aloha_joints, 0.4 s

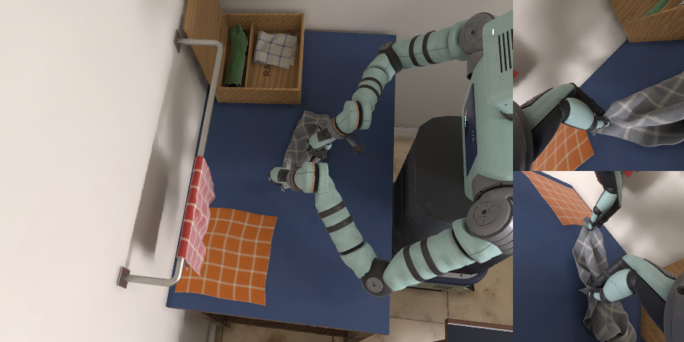R joints 44 26 -47 115 51 -108 91, 460 -27 63, 1 6 -100, 98 20 2, 0, tips 11 31 105, 14 42 105, 3 42 105. L joints 49 30 -37 101 56 -93 76, 556 75 87, 1 -14 -99, -99 15 -3, 0, tips 12 -29 106, 15 -41 105, 2 -42 106. Torso joints 227. Base. Camera 453 565 1364, 13 -37 -92, -99 -12 -9
[0.858, 0.531, -0.645, 1.762, 0.978, -1.622, 1.323, 0.00, 0.012, -0.029, 0.106, 0.015, -0.041, 0.105, 0.002, -0.042, 0.106, 0.768, 0.452, -0.822, 2.014, 0.885, -1.889, 1.583, 0.00, 0.011, 0.031, 0.105, 0.014, 0.042, 0.105, 0.003, 0.042, 0.105, 0.227, 0.000, 0.000, 0.000]

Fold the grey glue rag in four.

[0.868, 0.556, -0.614, 1.837, 1.010, -1.711, 1.396, 0.00, 0.014, -0.048, 0.099, 0.016, -0.031, 0.101, 0.003, -0.035, 0.103, 0.801, 0.557, -0.744, 2.062, 1.001, -1.785, 1.420, 0.00, 0.014, 0.046, 0.099, 0.016, 0.031, 0.100, 0.004, 0.037, 0.102, 0.227, 0.000, 0.000, 0.000]
